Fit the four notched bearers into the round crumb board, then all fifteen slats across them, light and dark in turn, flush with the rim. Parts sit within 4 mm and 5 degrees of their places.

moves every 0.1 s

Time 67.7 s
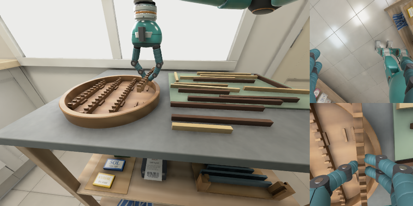C532 R492528337499600500599501483007t500488645i512512647m488512646e567477338 L394471191501600500569500572126t500575645i512426647m488426647e411447127 E454533

R486508486500490500500
R494504494
R499501499
hold
hold
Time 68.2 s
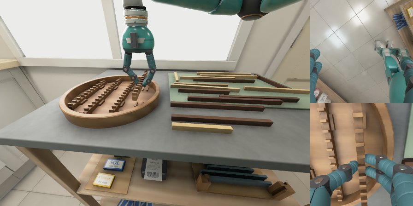C532 R488531334499600501600501492007t500488645i512512647m488512646e562479338 L394470191501600500569499572126t500575645i512426647m488426647e411447127 E454533

hold
R500507500500501503500
R499515500500501506500
R500518499500501507500
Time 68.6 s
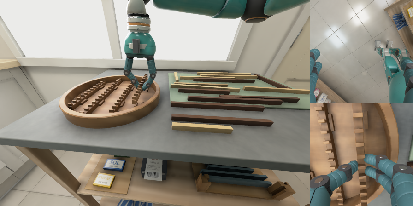C532 R487535334494600500599506491007t500488645i512512647m488512646e565480338 L394471191501600500569499572126t500575645i512426647m488426647e411447127 E454533

R501517499501500507500
R501515500501500505500
R501512500
R502507500
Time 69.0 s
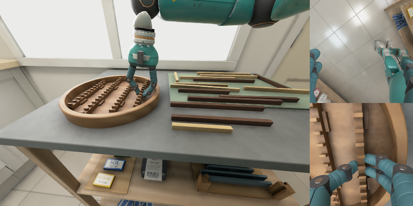C532 R488541333488599501599512491007t500488645i512512647m488512646e569483337 L394470191501600500569499572126t500575645i512426647m488426647e411447127 E454533

R502503500500500499500
R500502500499500493500
R497503500499500488500
R497502500499500491500
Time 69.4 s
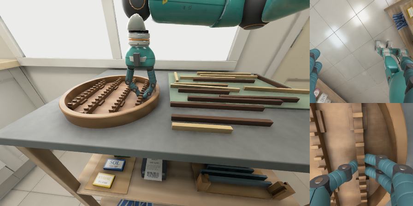C532 R488542333499600500600501491007t500488645i512512646m488512646e564484337 L394471191501600500569499572126t500575645i512426647m488426647e411447127 E454533

R499502500
R500501500
hold
hold
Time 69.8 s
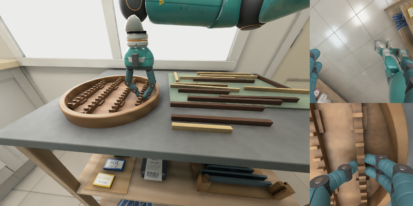C532 R488542333500600500600500490007t500488645i512512646m488512646e562484337 L394470191501600500569499572126t500575645i512426647m488426647e411447127 E454533

hold
Rt500507497i500495498m500494497
R500499500t500499500i500499500m500499500
R500497500t500498500i500501500m500501500
R500494500t500498500i500503500m500503500
